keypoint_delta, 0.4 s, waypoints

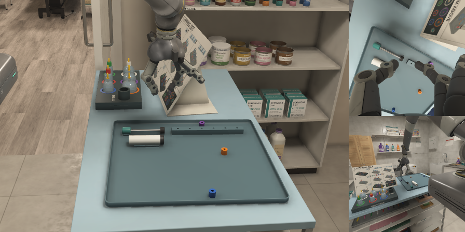R -18 545 1247, -3 99 11, 86 -3 50, 38, tips 0 -32 175, 30 121 160, 0 29 178, -30 125 157. Base. Camera 703, 1 46 89, 100 -3 0

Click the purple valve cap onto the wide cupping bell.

R584545499495499504509500496t500499500i500505496m500500500r500500500 B500500500
